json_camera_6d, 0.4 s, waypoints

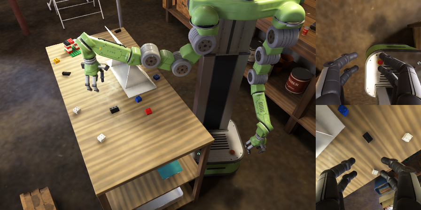R -323 -108 1301, 1 69 73, -19 72 -67, 61, tips 19 -38 146, 18 38 147, -18 38 147, -18 -38 146. L 640 300 1652, 2 68 73, -100 5 -2, 49, tips 18 33 146, 18 -33 146, -18 -33 146, -18 33 146. Base. Camera 1865, -2 -68 -73
{"right": {"position": [-0.323, -0.108, 1.301], "rotation": [0.983, 0.129, -0.134, -0.185, 0.717, -0.672], "gripper": 0.061, "thumb": [0.019, -0.038, 0.146], "index": [0.018, 0.038, 0.147], "middle": [-0.018, 0.038, 0.147], "ring": [-0.018, -0.038, 0.146]}, "left": {"position": [0.640, 0.300, 1.652], "rotation": [0.048, 0.730, -0.682, -0.999, 0.047, -0.020], "gripper": 0.049, "thumb": [0.018, 0.033, 0.146], "index": [0.018, -0.033, 0.146], "middle": [-0.018, -0.033, 0.146], "ring": [-0.018, 0.033, 0.146]}, "base": [0.000, 0.000, 0.000]}

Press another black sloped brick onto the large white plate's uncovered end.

{"right": {"position": [-0.274, -0.040, 1.348], "rotation": [0.760, 0.467, -0.452, -0.649, 0.562, -0.513], "gripper": 0.060, "thumb": [0.019, -0.038, 0.146], "index": [0.018, 0.038, 0.147], "middle": [-0.018, 0.037, 0.147], "ring": [-0.018, -0.037, 0.147]}, "left": {"position": [0.640, 0.300, 1.652], "rotation": [0.048, 0.729, -0.683, -0.999, 0.046, -0.020], "gripper": 0.050, "thumb": [0.018, 0.033, 0.146], "index": [0.018, -0.033, 0.146], "middle": [-0.018, -0.033, 0.146], "ring": [-0.018, 0.033, 0.146]}, "base": [0.000, 0.000, 0.000]}
